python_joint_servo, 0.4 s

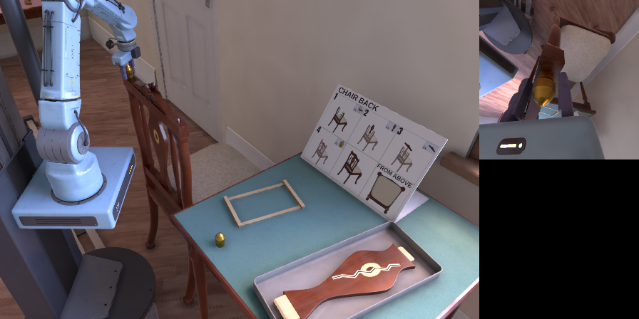R joints -83 24 -5 104 -14 62 79, 150 466 980, 0 -1 -100, 32 95 -1, 44. Torso joints 473. Base. Camera 572 -908 1645, -1 78 -62, 100 1 0
arm.servo_j([-1.450, 0.413, -0.091, 1.821, -0.247, 1.077, 1.375])
arm.gripper.move(0.044)
torso.move(0.473)
base.move(0.000, 0.000, 0.000)

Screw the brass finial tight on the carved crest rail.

arm.servo_j([-1.313, 0.404, 0.133, 1.839, -0.355, 1.069, 0.607])
